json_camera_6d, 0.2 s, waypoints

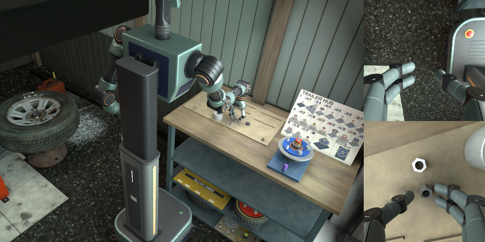R 349 -21 1914, -6 78 62, -66 -50 57, 31, tips 0 -24 145, 12 23 146, -12 23 146. L -363 150 1993, -16 74 66, 72 54 -43, 30, tips 0 24 145, 12 -23 147, -12 -23 147. Base. Camera 2028, 6 -78 -62
{"right": {"position": [0.349, -0.021, 1.914], "rotation": [-0.752, 0.373, -0.544, -0.657, -0.496, 0.568], "gripper": 0.031, "thumb": [0.000, -0.024, 0.145], "index": [0.012, 0.023, 0.146], "middle": [-0.012, 0.023, 0.146]}, "left": {"position": [-0.363, 0.150, 1.993], "rotation": [0.671, -0.405, 0.621, 0.724, 0.542, -0.427], "gripper": 0.030, "thumb": [0.000, 0.024, 0.145], "index": [0.012, -0.023, 0.147], "middle": [-0.012, -0.023, 0.147]}, "base": [0.000, 0.000, 0.000]}

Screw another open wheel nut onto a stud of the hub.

{"right": {"position": [0.348, -0.013, 1.920], "rotation": [-0.752, 0.374, -0.543, -0.657, -0.497, 0.568], "gripper": 0.031, "thumb": [0.000, -0.025, 0.145], "index": [0.012, 0.023, 0.146], "middle": [-0.012, 0.024, 0.146]}, "left": {"position": [-0.363, 0.150, 1.993], "rotation": [0.671, -0.406, 0.621, 0.723, 0.543, -0.426], "gripper": 0.030, "thumb": [0.000, 0.024, 0.146], "index": [0.012, -0.023, 0.147], "middle": [-0.012, -0.023, 0.147]}, "base": [0.000, 0.000, 0.000]}
